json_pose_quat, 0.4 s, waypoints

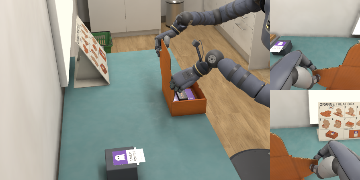R 607 -163 184, 21 54 -82, 94 -35 0, 0, tips 15 39 124, 17 52 125, 6 44 64, -10 41 57, -22 41 52. L 597 171 184, 23 -53 -82, -92 -40 0, 0, tips 15 -38 124, 17 -51 125, 6 -44 65, -10 -41 58, -22 -40 52. Base. Camera 842 1507 952, -5 -87 -50, -100 8 -4
{"right": {"position": [0.607, -0.163, 0.184], "rotation": [0.171, -0.784, -0.542, -0.249], "gripper": 0.000, "thumb": [0.015, 0.039, 0.124], "index": [0.017, 0.052, 0.125], "middle": [0.006, 0.044, 0.064], "ring": [-0.010, 0.041, 0.057], "little": [-0.022, 0.041, 0.052]}, "left": {"position": [0.597, 0.171, 0.184], "rotation": [0.165, 0.798, -0.522, 0.250], "gripper": 0.000, "thumb": [0.015, -0.038, 0.124], "index": [0.017, -0.051, 0.125], "middle": [0.006, -0.044, 0.065], "ring": [-0.010, -0.041, 0.058], "little": [-0.022, -0.040, 0.052]}, "base": [0.000, 0.000, 0.000]}

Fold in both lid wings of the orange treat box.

{"right": {"position": [0.588, -0.160, 0.184], "rotation": [0.143, -0.840, -0.446, -0.274], "thumb": [0.017, 0.053, 0.119], "index": [0.020, 0.038, 0.120], "middle": [0.006, 0.045, 0.063], "ring": [-0.011, 0.042, 0.056], "little": [-0.021, 0.041, 0.051]}, "left": {"position": [0.579, 0.166, 0.183], "rotation": [0.136, 0.851, -0.424, 0.276], "thumb": [0.017, -0.052, 0.119], "index": [0.019, -0.038, 0.120], "middle": [0.006, -0.045, 0.062], "ring": [-0.010, -0.042, 0.057], "little": [-0.021, -0.041, 0.052]}}
